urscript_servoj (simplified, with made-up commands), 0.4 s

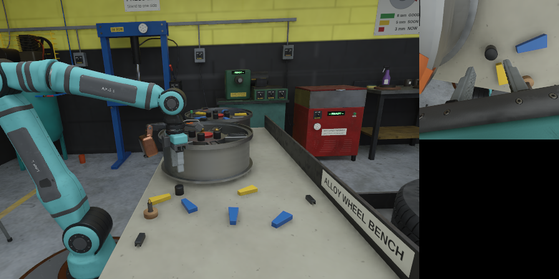R joints 58 -23 128 0 76 156, 247 -296 108, 0 0 -100, -55 -83 0, 50. Base. Camera -382 -809 435, 82 49 -28, 51 -86 -3
servoj([1.0103, -0.4043, 2.2275, 0.0006, 1.3212, 2.7163])
rq_move(140)
set_base([0.000, 0.000, 0.0000])

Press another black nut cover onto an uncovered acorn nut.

servoj([1.0250, -0.3851, 2.3058, 0.0005, 1.2239, 2.7462])
